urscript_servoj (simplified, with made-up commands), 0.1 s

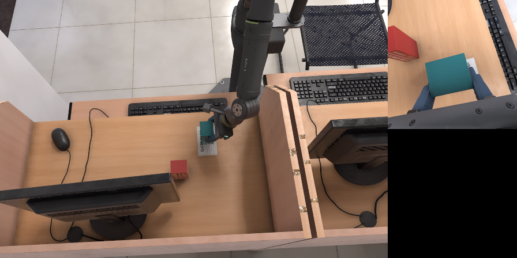R joints -78 43 95 -46 46 113, 243 499 843, 53 0 -85, -1 -100 0, 60. Camera 274 948 1951, 2 -39 -92, -100 5 -4
servoj([-1.3642, 0.7481, 1.6546, -0.8076, 0.7987, 1.9691])
rq_move(117)

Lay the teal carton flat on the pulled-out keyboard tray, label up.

servoj([-1.3472, 0.7322, 1.6599, -0.7825, 0.7924, 1.9517])
rq_move(124)
